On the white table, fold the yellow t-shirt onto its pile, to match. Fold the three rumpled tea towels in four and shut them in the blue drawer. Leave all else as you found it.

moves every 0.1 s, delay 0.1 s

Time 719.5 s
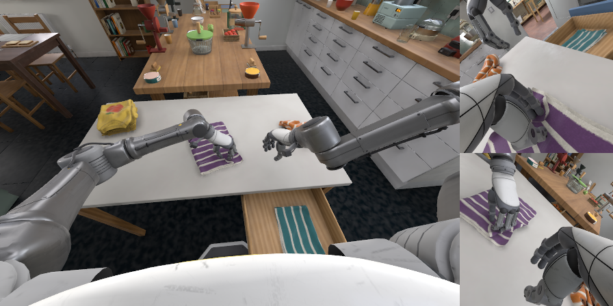C553 R541628344499600499457500590039t514523634i525578635m506579635r489579631e625528308 L492653358502600500400502506022t516468633i525431634m507429634r489429631e397597309

L503502498t499508501i500490501m500493501
L503502499t498509501i500490501m500493501r500496500
L502502499t498510501i500491501m500493501r500496500
L502502499t498510500i500492500m500494500r500496500
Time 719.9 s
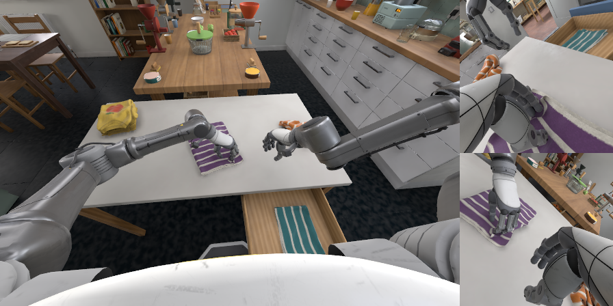C553 R541628344499600499457500590039t514523634i525578635m506579635r489579631e625528308 L493652358502600500400502506035t515473634i524422635m507422635r489424631e398597309

L502502499t498511500i500492500m500494501r500496500
L502502499t498511500i500493500m499494501r500497500
L502502499t498511500i501493501m499494501r500496500
L502502498t498512499i501493500m500492500r500495500
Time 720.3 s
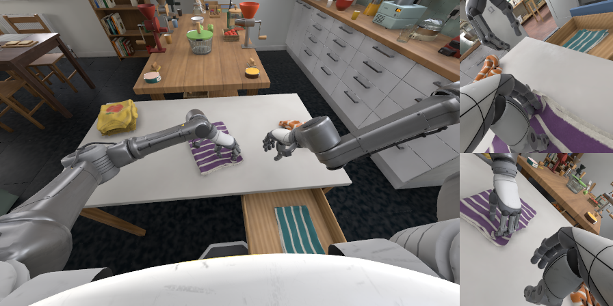C553 R541628344499600499457500590039t514523634i525578635m506579635r489579631e625528308 L495652357502600500400502506048t514480634i524415635m506417635r489420631e399597310

L502502498r500495500
L502502499t498511499i501493499m500492500r500493500
L502502499i501495500r500494500
L502502498t498510500i500493500m500492501r500494500
